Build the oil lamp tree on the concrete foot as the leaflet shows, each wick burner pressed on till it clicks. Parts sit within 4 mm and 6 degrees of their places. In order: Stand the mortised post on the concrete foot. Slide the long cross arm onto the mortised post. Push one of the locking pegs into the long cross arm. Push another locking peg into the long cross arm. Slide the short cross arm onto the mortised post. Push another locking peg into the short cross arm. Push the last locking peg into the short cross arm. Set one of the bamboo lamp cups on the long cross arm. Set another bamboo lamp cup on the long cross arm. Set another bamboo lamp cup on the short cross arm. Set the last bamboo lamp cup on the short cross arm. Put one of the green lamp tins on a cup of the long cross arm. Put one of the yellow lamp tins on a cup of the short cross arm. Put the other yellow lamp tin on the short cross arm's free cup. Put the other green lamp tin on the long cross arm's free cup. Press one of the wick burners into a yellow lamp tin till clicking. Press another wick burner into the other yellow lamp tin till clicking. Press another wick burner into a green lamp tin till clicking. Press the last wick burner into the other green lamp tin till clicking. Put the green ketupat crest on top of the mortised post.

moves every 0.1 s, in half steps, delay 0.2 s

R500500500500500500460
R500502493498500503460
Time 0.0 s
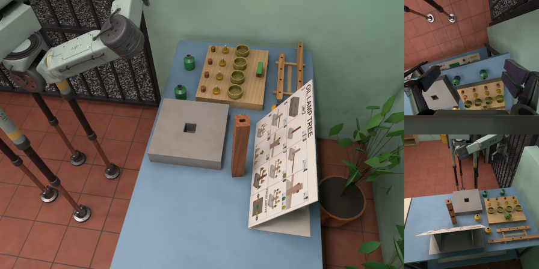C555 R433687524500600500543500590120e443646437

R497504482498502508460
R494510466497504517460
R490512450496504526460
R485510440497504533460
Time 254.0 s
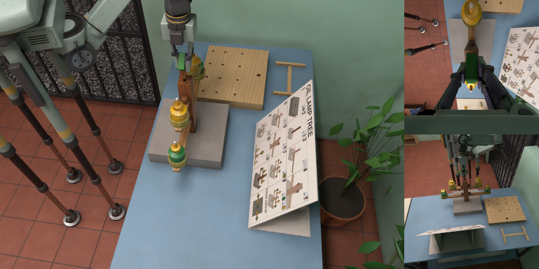C555 R485661427500600500599500485019e453630505

R501518503498502499500
R499520502
R500522500500500500500
R501524498
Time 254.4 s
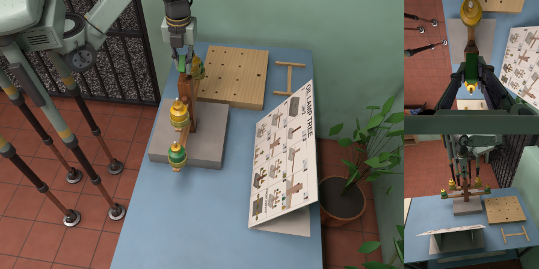C555 R485664427500600500599500485019e453631506

R500520500
R500514500
R500508500
hold
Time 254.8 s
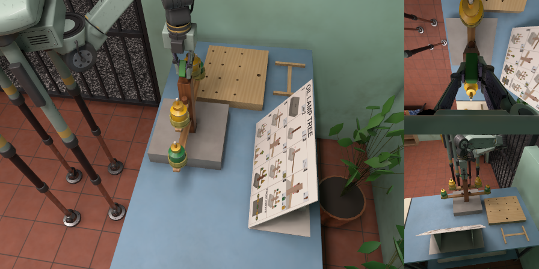C555 R485669427500600500599500485019e454633508

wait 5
R500502500500500500513
hold
hold
hold
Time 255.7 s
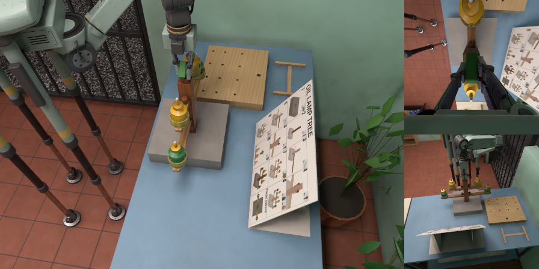C555 R485669427500600500599500485021e454633508

hold
hold
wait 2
R500486500
R500472500
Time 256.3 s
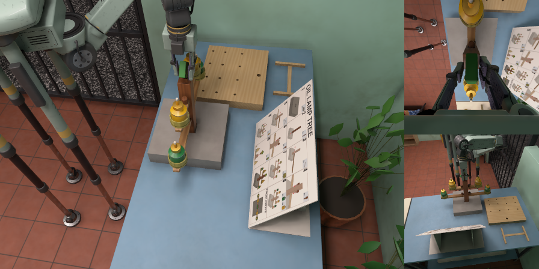C555 R485670427500600500599500485033e454633508

R498458499
R501450498
R511450497e503488479
R525456496500500500540e514498473
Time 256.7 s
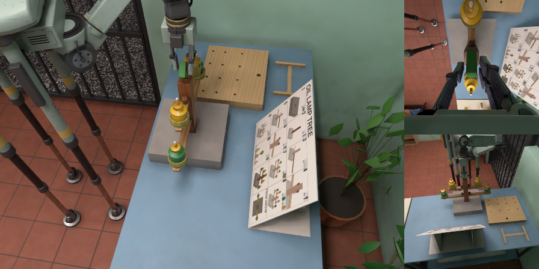C555 R485663427500600500599500485033e453631507

R552462491500500500540e522502459
R574468488500500500540e526502448
R587488487500500500540e533510445
R592510487501500498540
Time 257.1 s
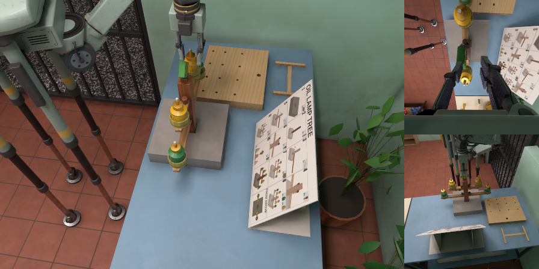C555 R491654426500600500599500485038e455630500

R579520489501500498537
R559516491
R536512494
R521510496
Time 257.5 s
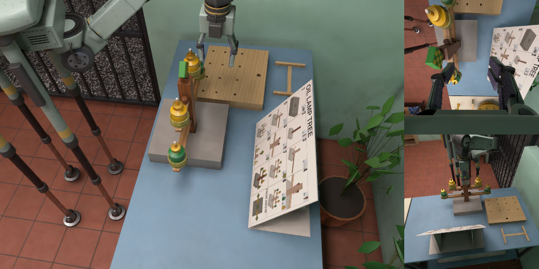C555 R511654423499600500599501485076e462632489

hold
R503502499
hold
hold
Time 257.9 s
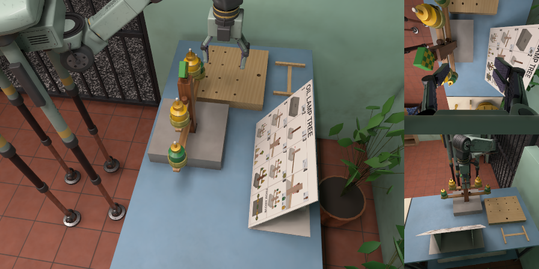C555 R515656423500600500599500485091e463634486

B499499500
B492497500
B479494500
B465490500
B453485501
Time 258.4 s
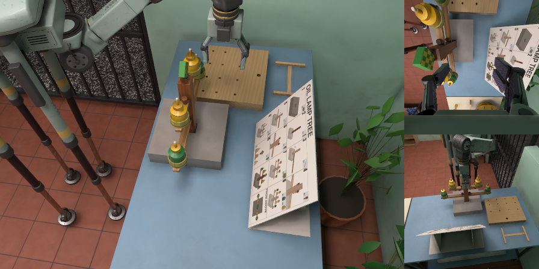C555 R514656422500600500599500485091e462634485

B447483501
B446483501
R500500500 B449485500
B456487500
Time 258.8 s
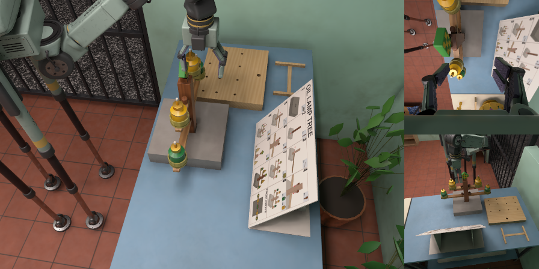C555 R497656413500600500599500485091e445634476

B469490500
B484495500
hold
hold
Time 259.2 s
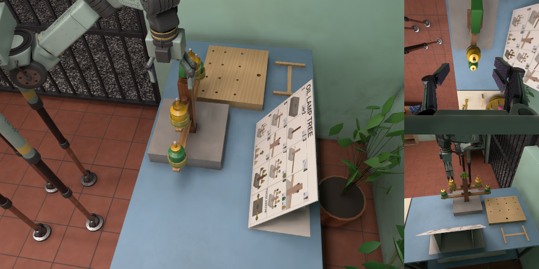C555 R478655403501600500599500485091e427633467

hold
hold
hold
hold
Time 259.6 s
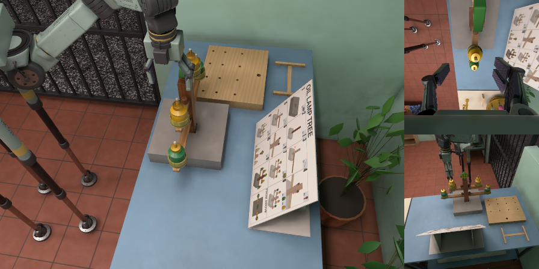C555 R478656403500600500599500485091e426634467

hold
hold
hold
hold
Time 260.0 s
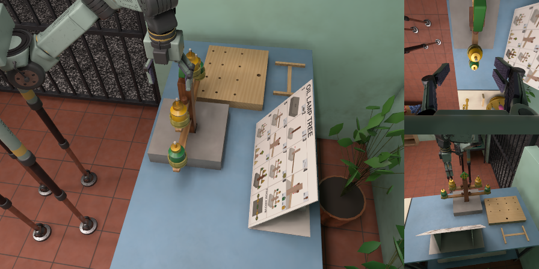C555 R478656403500600500599500485091e426634466

hold
hold
hold
hold
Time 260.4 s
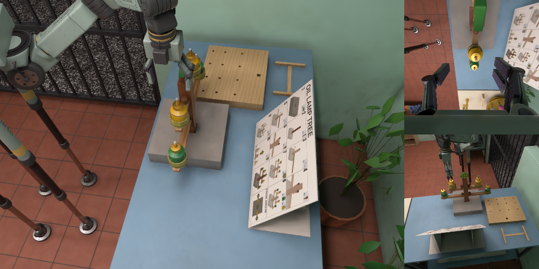C555 R478656403500600500599500485091e426634466

done
